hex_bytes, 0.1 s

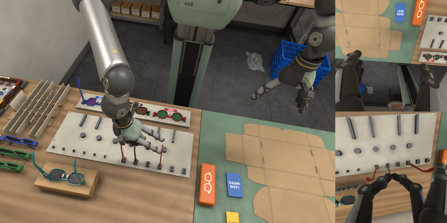R -69 669 370, 16 99 6, 97 -15 -18, 0, tips 0 -7 144, 23 97 134, 0 8 146, -23 97 134. L 400 488 448, 0 100 0, -99 0 16, 126, tips 0 76 145, 23 -74 147, 0 -74 147, -23 -74 147. Base. Camera 815, 6 79 61, 100 -8 0

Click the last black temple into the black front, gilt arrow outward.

87780B7A8800800800FFF8008008008007E58128008008008007E6812800800800800800800000800800800800800800800800800800800800800800800
